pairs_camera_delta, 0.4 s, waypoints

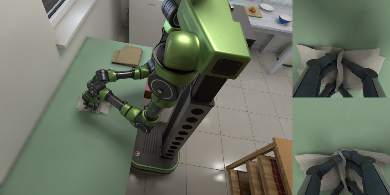R -353 -7 1230, -8 57 82, 99 16 -2, 0, tips 0 -7 142, 12 9 144, -12 10 144. L -366 66 1178, -7 57 82, -99 -16 2, 0, tips 0 8 141, 12 -9 144, -12 -8 144. Base. Camera 1190, 9 -57 -82

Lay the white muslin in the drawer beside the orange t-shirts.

R: position x=+0 y=-4 z=-5 rotation rx=+0.0 ry=+0.1 rz=+0.0 thumb thumb_x=+0 thumb_y=+13 thumb_z=-7 index index_x=+0 index_y=-12 index_z=-5 middle middle_x=+0 middle_y=-12 middle_z=-4 | L: position x=+0 y=-4 z=-6 thumb thumb_x=+0 thumb_y=-10 thumb_z=-4 index index_x=+0 index_y=+11 index_z=-4 middle middle_x=+0 middle_y=+9 middle_z=-4 | base forward=+0 left=+0 turn_left=+0.0
